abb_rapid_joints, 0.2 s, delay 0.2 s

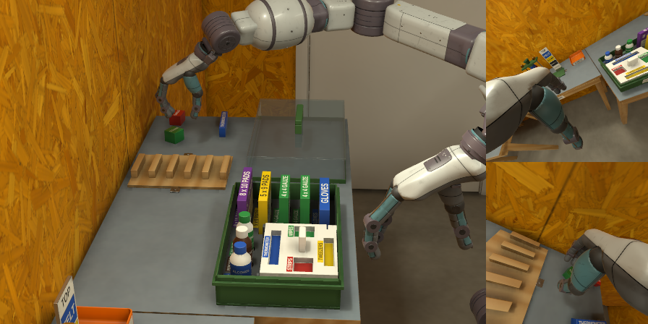R joints 139 53 -103 78 70 -64 48, 941 -448 119, -1 -2 -100, 95 -31 0, 50, tips 21 23 153, 30 93 155, 6 93 154. L joints 137 97 -69 124 90 -84 27, 543 500 273, 0 0 -100, -100 0 0, 119, tips 21 14 152, 30 -130 154, 6 -130 154. Torso joints 273. Base. Camera 847 1506 913, -3 -90 -44, -100 5 -2
T_ROB_R: MoveAbsJ [139.4,53.2,-102.8,78.0,70.4,-63.6,48.0], vmax, fine, tool0;
T_ROB_R: g_MoveTo 50.2;
T_ROB_R: Set_thumb [21.4,22.8,153.4];
T_ROB_R: Set_index [29.6,93.3,154.6];
T_ROB_R: Set_middle [5.6,93.4,154.4];
T_ROB_L: MoveAbsJ [137.0,96.9,-69.1,123.6,89.6,-83.8,27.3], vmax, fine, tool0;
T_ROB_L: g_MoveTo 119.0;
T_ROB_L: Set_thumb [21.5,13.7,151.9];
T_ROB_L: Set_index [29.9,-129.6,153.6];
T_ROB_L: Set_middle [5.8,-130.1,154.5];
Set_torso [273.5];
Set_base [0.0,0.0,0.0];

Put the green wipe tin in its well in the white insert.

T_ROB_R: MoveAbsJ [137.9,50.3,-105.0,69.5,66.7,-66.3,61.2], vmax, fine, tool0;
T_ROB_R: g_MoveTo 50.4;
T_ROB_R: Set_thumb [21.5,23.4,153.4];
T_ROB_R: Set_index [29.3,93.6,154.6];
T_ROB_R: Set_middle [5.7,92.8,154.4];
T_ROB_L: MoveAbsJ [137.2,96.9,-69.0,123.5,89.7,-84.0,27.3], vmax, fine, tool0;
Set_torso [271.8];
Set_base [-0.1,-0.1,0.0];
